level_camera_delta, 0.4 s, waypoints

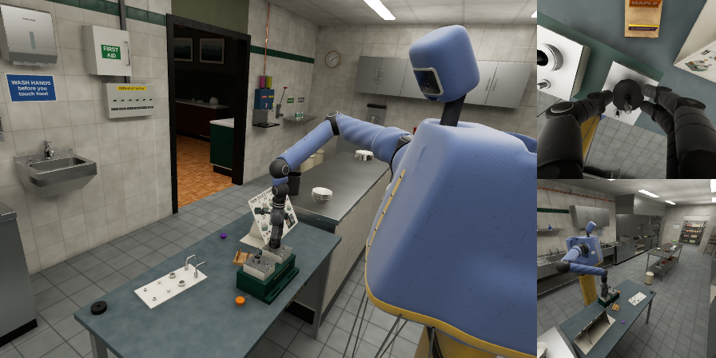R 93 750 1230, 0 100 0, 20 0 98, 44, tips 0 -33 176, 15 33 178, -15 34 178. Base. Camera 921, 3 34 94, 100 -8 0

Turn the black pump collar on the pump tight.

R499501500500593500485t500516495i500486497m500486497 B500500500
